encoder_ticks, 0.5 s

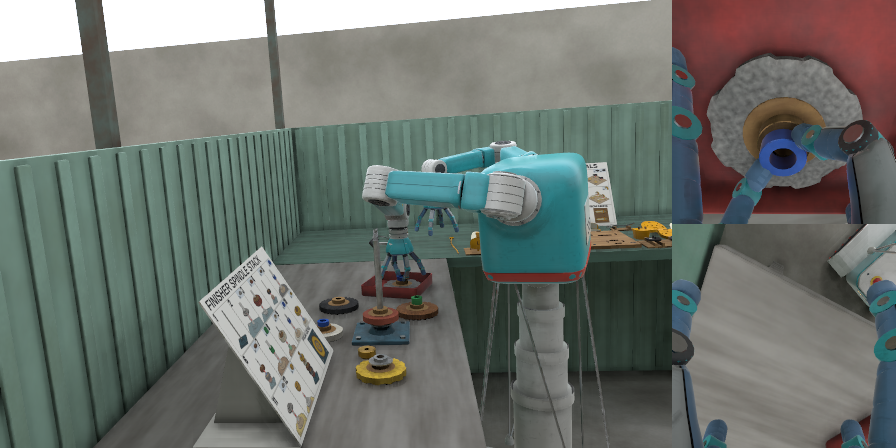R joints 70 85 -65 120 96 -84 -38, 394 -351 915, 1 0 -100, 1 100 0, 126, tips 0 -73 123, 73 0 123, 0 72 123, -72 0 123. L joints 99 19 -96 85 -80 67 39, 418 -23 826, -1 -1 -100, 72 -70 0, 21, tips 0 16 121, 81 0 120, 0 -19 122, -77 0 121. Torso joints 383. Base. Camera -199 1695 1324, 43 -89 -17, -90 -42 -7
2848,3019,1309,3417,3136,1093,1610,126,0,-73,123,73,0,123,0,72,123,-72,0,123,3178,2259,955,3020,1133,2815,2497,21,0,16,121,81,0,120,0,-19,122,-77,0,121,383,0,0,2048

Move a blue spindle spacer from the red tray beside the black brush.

2849,3019,1309,3417,3136,1092,1611,126,0,-73,123,72,0,123,0,72,123,-72,0,123,3210,2308,983,3046,1166,2850,2477,7,0,-5,109,86,0,117,0,12,101,-76,0,121,383,0,0,2048
